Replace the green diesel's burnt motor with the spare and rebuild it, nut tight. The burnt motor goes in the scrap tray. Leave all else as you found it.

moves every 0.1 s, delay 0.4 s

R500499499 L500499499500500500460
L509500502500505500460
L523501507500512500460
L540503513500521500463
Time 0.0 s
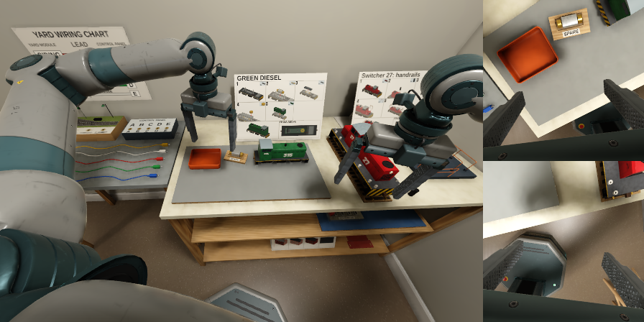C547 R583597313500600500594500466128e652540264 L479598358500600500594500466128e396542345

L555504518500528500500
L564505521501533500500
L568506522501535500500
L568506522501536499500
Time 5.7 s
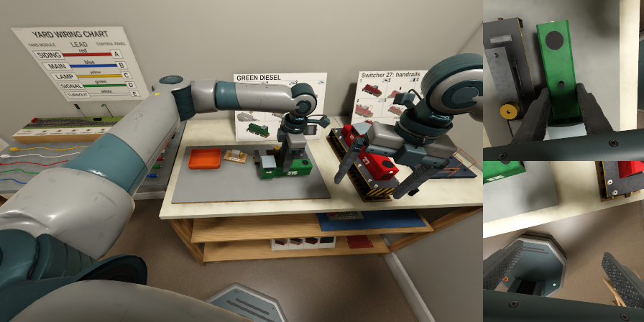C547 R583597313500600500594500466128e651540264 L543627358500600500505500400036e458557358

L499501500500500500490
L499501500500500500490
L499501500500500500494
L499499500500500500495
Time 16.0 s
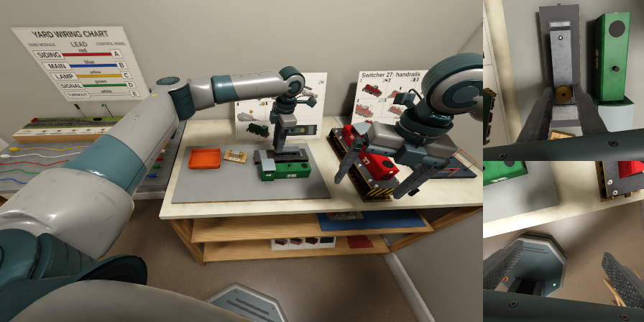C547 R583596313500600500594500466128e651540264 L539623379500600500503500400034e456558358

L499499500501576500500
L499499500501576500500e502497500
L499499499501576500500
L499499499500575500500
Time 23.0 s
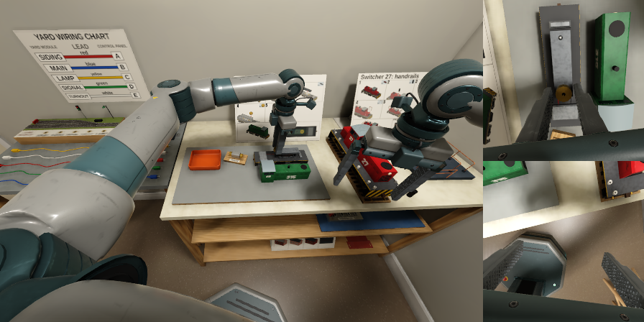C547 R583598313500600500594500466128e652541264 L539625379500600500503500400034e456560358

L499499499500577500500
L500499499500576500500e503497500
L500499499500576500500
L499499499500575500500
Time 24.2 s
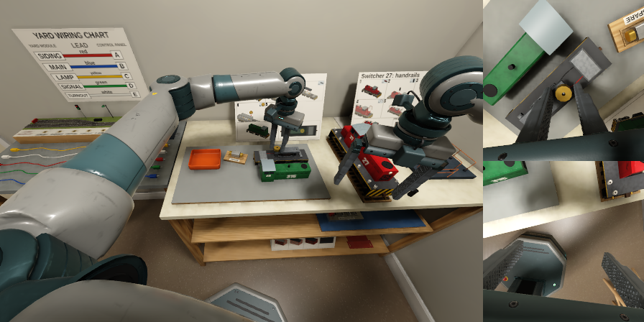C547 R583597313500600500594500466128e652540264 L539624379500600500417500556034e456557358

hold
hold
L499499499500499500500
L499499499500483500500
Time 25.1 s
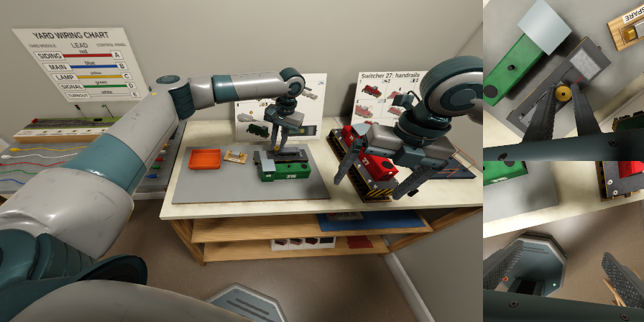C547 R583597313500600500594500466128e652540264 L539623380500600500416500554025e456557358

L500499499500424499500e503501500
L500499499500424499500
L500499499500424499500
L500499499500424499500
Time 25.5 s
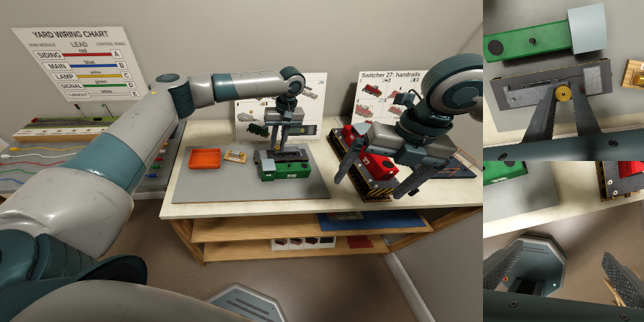C547 R583597313500600500594500466128e652540264 L539623380500600500401500488025e456556358

L500499499500424499500
L500499499500423499500e502503500
L500499499500423500500
L500499499500424500500
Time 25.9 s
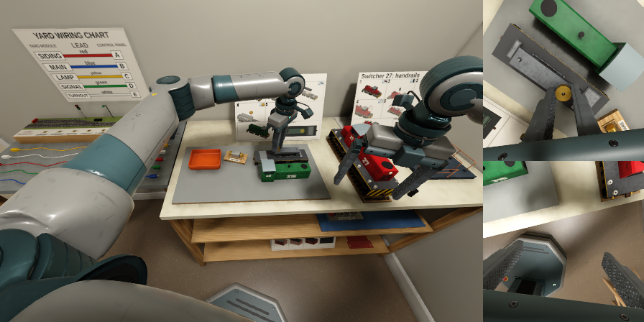C547 R583597313500600500594500466128e652540264 L539624380500600500442500418025e456558358

L500499500500424500500
L500499500500424500500e501503499
L500499500501424500500
L500499500501424500500
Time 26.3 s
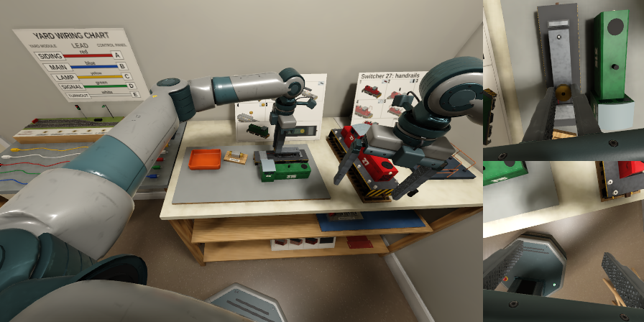C547 R583598313500600500594500466128e652540264 L539624379500600500522500403025e456559358

L500499500501424500500e503502500
L500499500500423500500
L500499500500423500500
L499499500500424500500
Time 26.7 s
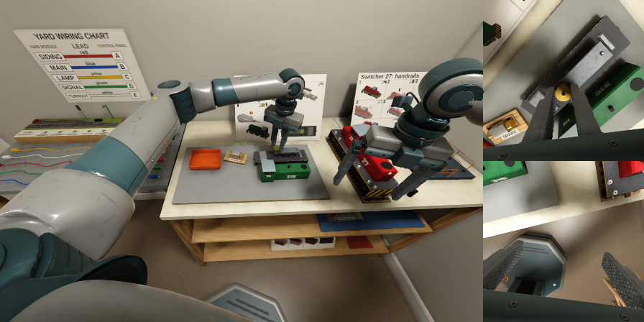C547 R583598313500600500594500466128e652541264 L539624379500600500587500451025e456560358

L499499500500424500500
L499499500501424500500e501505499
L499499500501440500500
L499499500500463500500
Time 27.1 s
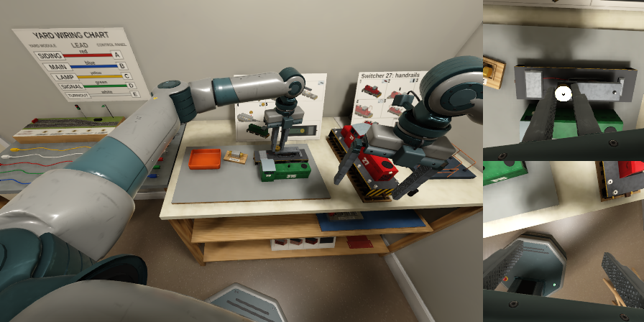C547 R583597313500600500594500466128e652540264 L539623379500600500595500532025e456560358

hold
hold
hold
hold
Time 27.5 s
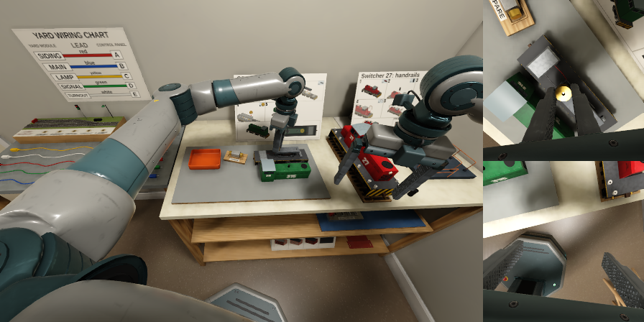C547 R583597313500600500594500466128e652540264 L539623379500600500543500590025e456562358

L499499500501500500510
hold
hold
L499499499500516500500
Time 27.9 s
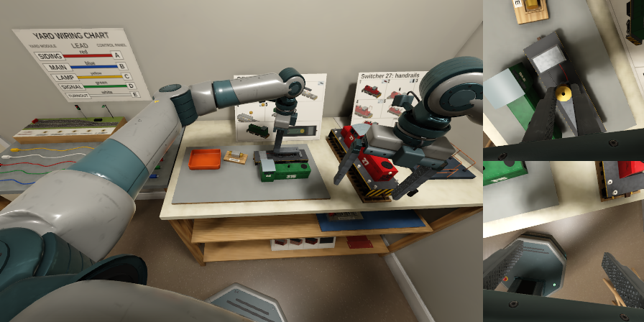C547 R583598313500600500594500466128e652540264 L539624379500600500529500596025e457563358

L499499498500539500500
L499499498500559500500e500497500
L499499499500570500500
L499499499500574500500
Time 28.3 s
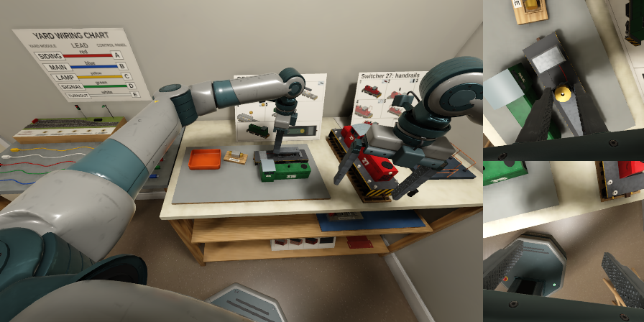C547 R583598313500600500594500466128e652540264 L539624380500600501529500596035e457562358

L499499499500576500500e501496500
L499499499500576500500
L499499499500576500500
L499499499500576500500e502497500
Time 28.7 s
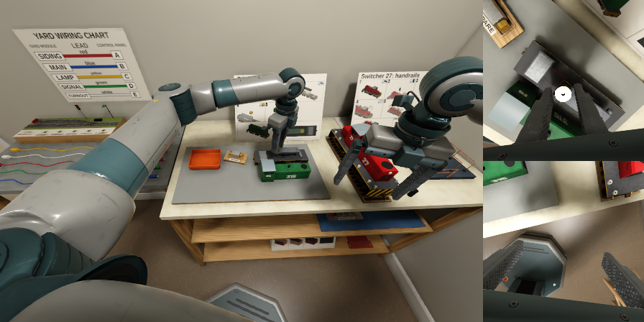C547 R583598313500600500594500466128e652540264 L539624379500600501573500569035e456562358

L499499500500576500500
L499499500500576500500
L499499499501576500500e502497500
L499499499501576500500
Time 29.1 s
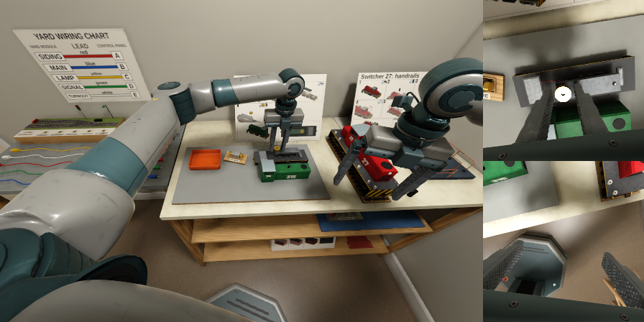C547 R583598313500600500594500466128e652541264 L539624379500600500600500492035e456561358

L499499499501576500500
L499499499501576501500
L499499499500576500500e502497500
L499499499500576500500
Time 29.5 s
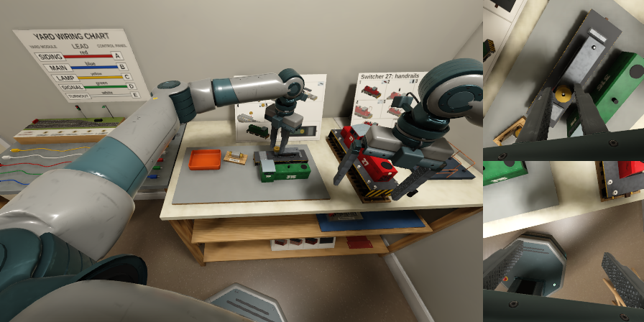C547 R583598313500600500594500466128e652541264 L539624379500600500561499421035e456560358

L499498500500576500500
L499499499501576500500
L499499499501576500500e501498500
L499499499500576500500
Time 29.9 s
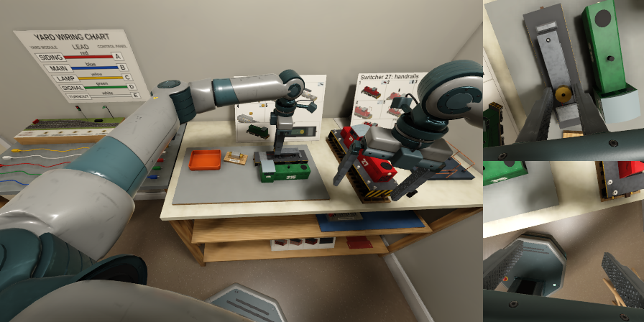C547 R583599313500600500594500466128e652541264 L539625379500600500482500402035e456560358

L499499500500576500500
L499499499500577500500e502498500
L499499499500576500500
L499499499500560500500
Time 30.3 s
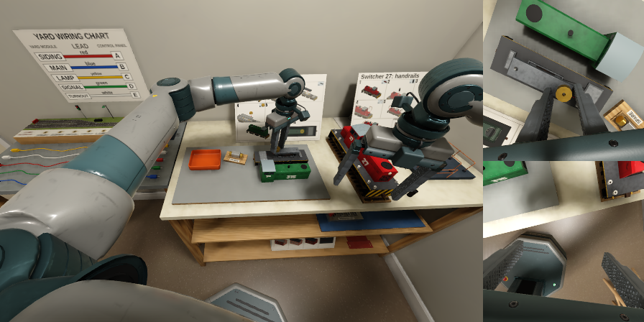C547 R583598313500600500594500466128e652541264 L539624379500600500415500447035e456558358

L499498499500537500500
hold
hold
hold
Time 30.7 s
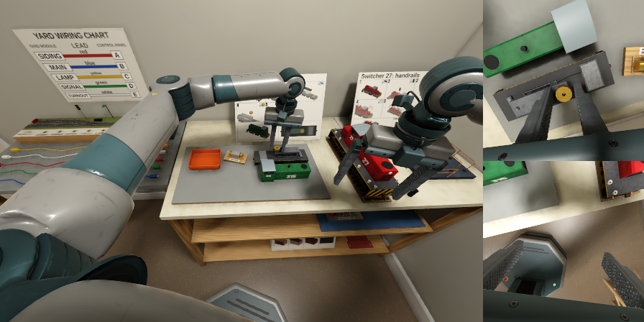C547 R583598313500600500594500466128e652540264 L539624379500600500404500528035e456557358

hold
L499499500500500500465
hold
hold
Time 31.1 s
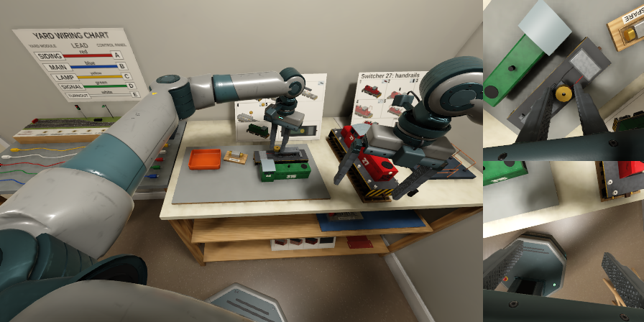C547 R583598313500600500594500466128e652540264 L539623379500600500418500557035e456557358

hold
L500500499500499499500
L500499499500483499500
L500499499500461500500e500500499
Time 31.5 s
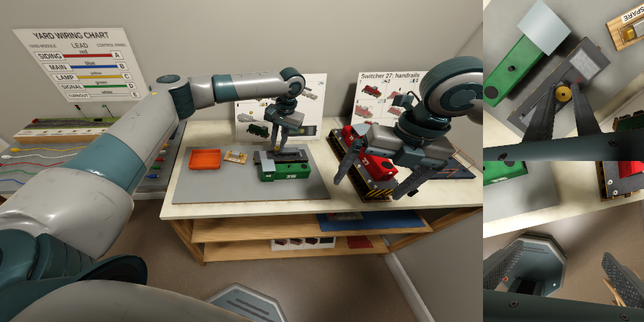C547 R583597313500600500594500466128e652540264 L539623379500600500418500557025e456557358

L500499499500441500500
L500499499500430500500
L500499499500426500500
L500499499500425500500e501502500
L500499499500424500500
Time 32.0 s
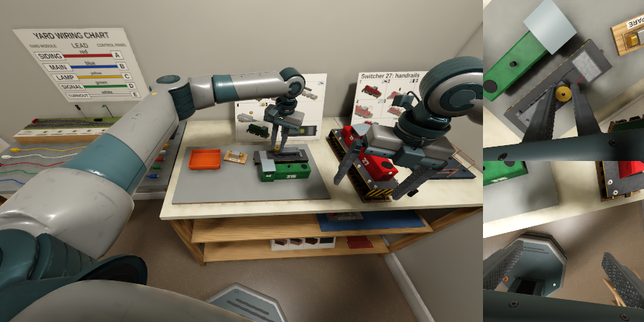C547 R583598313500600500594500466128e652540264 L539624379500600500410500544025e456557358

L500499499500424500500
L500499499500424500500
L500499499500424500500e501502499
L500499499500424500500
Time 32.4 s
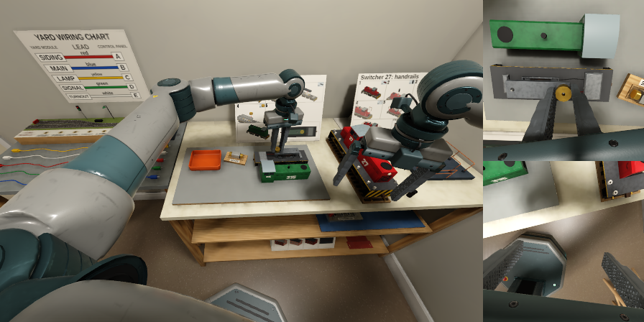C547 R583598313500600500594500466128e652541264 L539624379500600500405500468025e456558358

L500499499500424500500
L500499499500424500500e503502500
L500499499500424500500
L500499499500423500500
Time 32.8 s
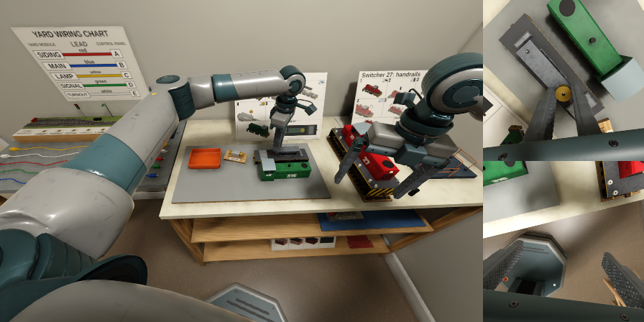C547 R583597313500600500594500466128e652540264 L539622379500600500460500408025e456557358

L500499499500423500500
L500499499500424499500
L500499499501424499500e503503500
L500499500500424500500
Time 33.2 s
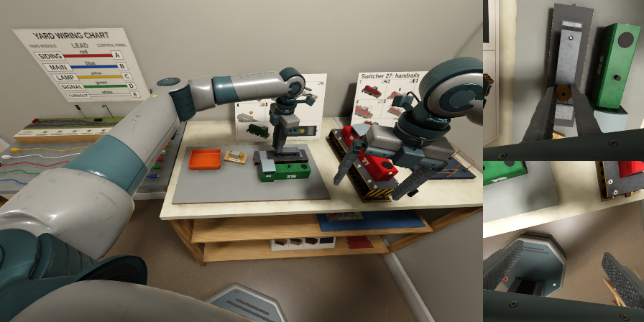C547 R583597313500600500594500466128e652540264 L539623379500600500542500409025e456558358

L500499500500424500500
L500499500500424500500e502504499
L500499500500424500500
L500499500500423500500
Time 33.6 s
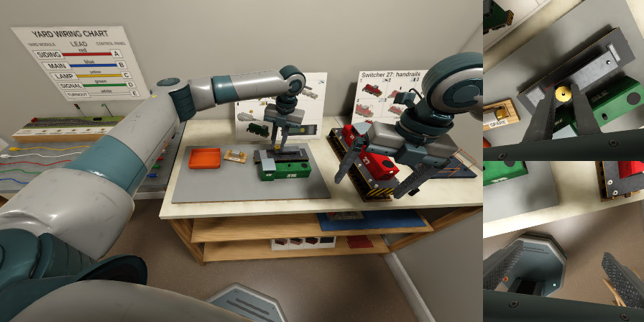C547 R583596313500600500594500466128e652540264 L539622379500600500595500470025e456559358

L500499499501424500500e501504499
L500500499501440500500
L499500499501463500500
hold
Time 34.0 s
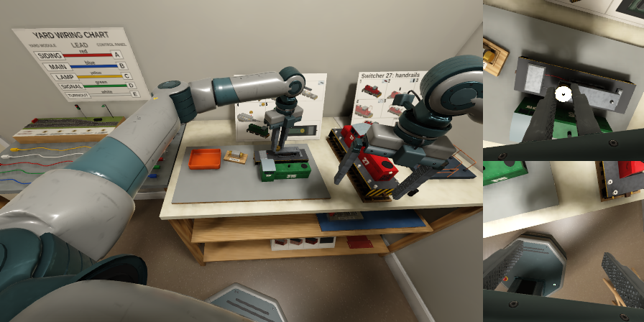C547 R583597313500600500594500466128e652540264 L539623379500600500586500551025e457561358

hold
hold
hold
L500500499500500499510
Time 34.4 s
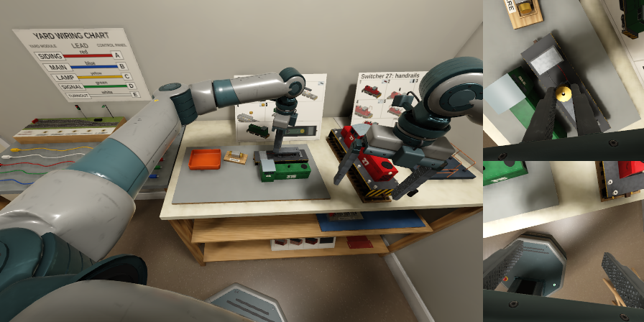C547 R583598313500600500594500466128e652540264 L539623379500600500534500594025e457562358

hold
hold
L499498500
L499498500500501500500
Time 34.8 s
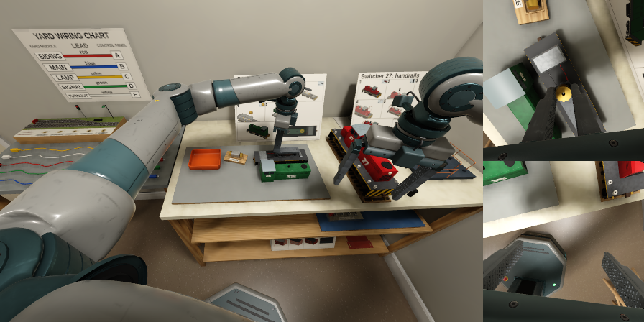C547 R583598313500600500594500466128e652540264 L539623379500600500529500596025e457562358

L499498499500517500500
L499499499500539500500
L499499499500559500500e501496500
L499499499501569500500
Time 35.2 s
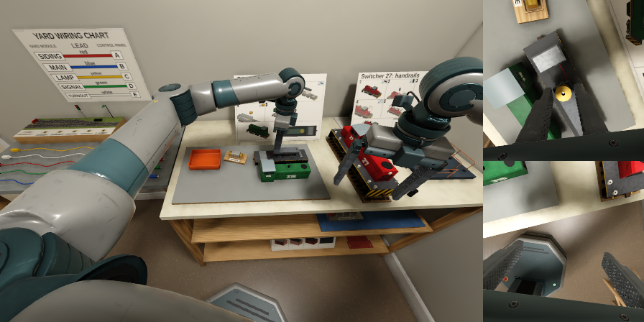C547 R583598313500600500594500466128e652540264 L539624379500600500529500596035e456562358

L498499500501574500500
L498499499500575500500
L499499499500576501500e504495500
L499499499500576501500
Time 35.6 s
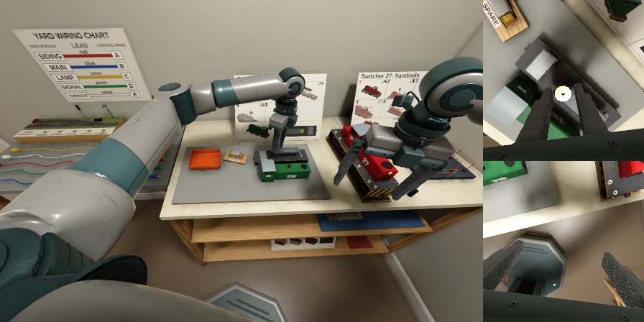C547 R583598313500600500594500466128e652540264 L539623379500600500566500576035e456562358

L500499499500576500500
L499499499500576500500
L499499500500576500500e503498500
L499499500500576500500
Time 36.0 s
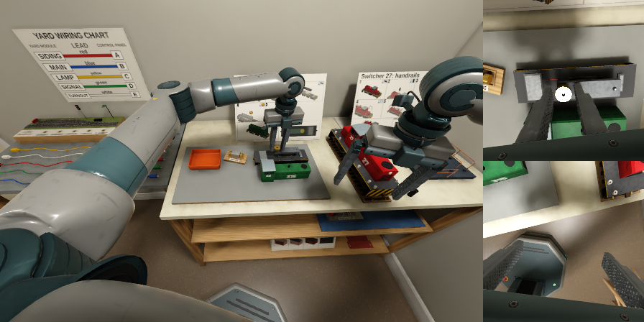C547 R583598313500600500594500466128e652540264 L539623379500600500600500503035e456560358

L499499500501576500500
L499499499501576500500e501498500
L499499499500576500500
L499499499500576500500
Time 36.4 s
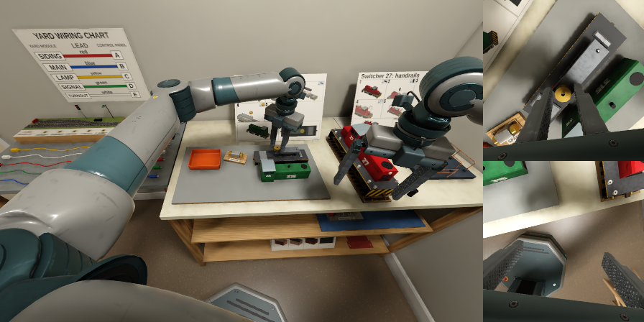C547 R583598313500600500594500466128e652540264 L539623379500600500569500428035e456559358

L499499499500577500500e502498500
L499499499500577500500
L499499499500576500500
L499499499500576500500e502496500
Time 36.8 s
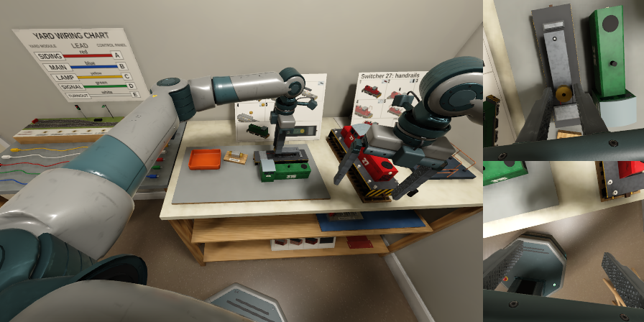C547 R583598313500600500594500466128e652540264 L539623380500600500493500400035e456559358

L499499499501576500500
L499499499501576500500
L499498499500576500500
L499499499500575500500e502498500
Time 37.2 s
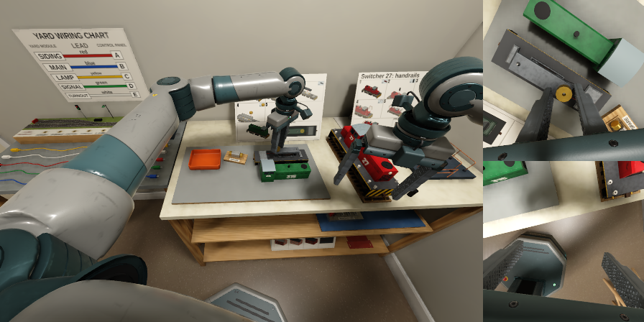C547 R583598313500600500594500466128e652540264 L539623379500600500421500439035e456558358

L499499499500560500500
L499499500500537500500
hold
hold
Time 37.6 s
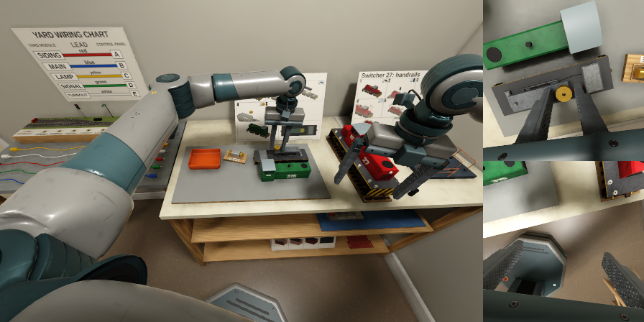C547 R583597313500600500594500466128e652540264 L539622379500600500402500518035e456556358

L499499499
hold
L499499499500500499465
hold
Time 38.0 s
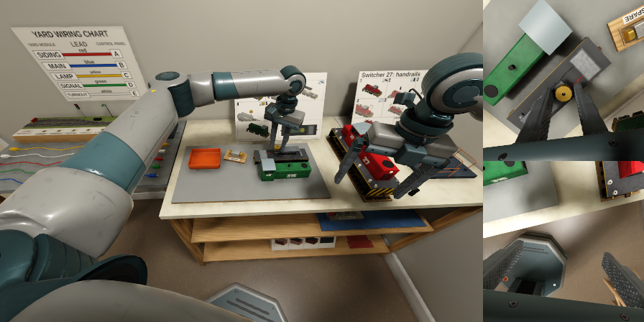C547 R583596313500600500594500466128e651540264 L539622379500600500417500556035e456555358

hold
L499499499500500500500
L499499499500499500500
L499499499500483500500
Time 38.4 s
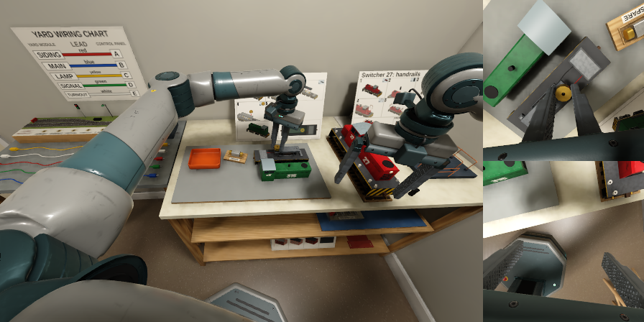C547 R583596313500600500594500466128e651540264 L539622379500600500418500557025e456555358

L499499499500461500500
L499499499500441500500
L499499499500431500500e503500500
L499499499500426500500
L499498499500425500500
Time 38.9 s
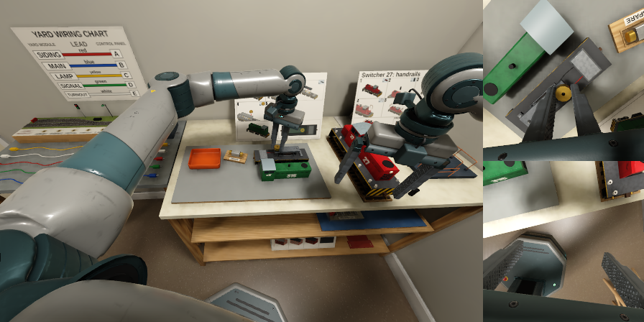C547 R583596313500600500594500466128e651540264 L539622379500600500413500549024e456555358

L500498499500424500500
L500498499500424499500
L500498499500424499500e503502500
L500498499500424499500
